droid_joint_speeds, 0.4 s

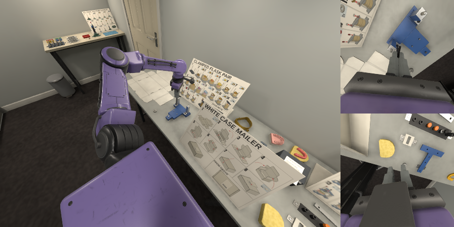R joints 147 70 36 124 -45 -98 45, 411 -300 212, 0 0 -100, 48 -87 0, 20. L joints 136 65 22 87 -47 -80 148, 494 495 126, 0 0 -100, -87 -48 0, 4. Torso joints 812. Base. Head 52 52. Camera 96 60 671, 38 49 -79, 79 -61 0

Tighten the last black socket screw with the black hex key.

[-0.01, 0.00, 0.00, 0.00, -0.01, 0.01, 0.00, 0.78, -0.15, 0.15, 0.26, 0.03, -0.14, -0.14, -1.19, 1.00, 0.004, 0.000, 0.000, 0.000, 0.00, 0.00]
